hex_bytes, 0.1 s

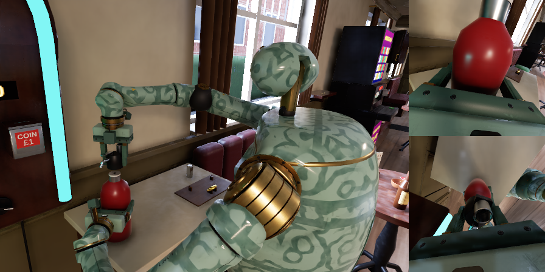R -266 371 788, 0 100 2, 100 0 0, 51. L -266 524 783, 2 0 100, 100 1 -2, 93. Base. Camera 647, 2 32 95, 100 -6 0

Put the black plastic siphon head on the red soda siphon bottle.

7E67FE8438008008009B98008008008008008003F8800800800
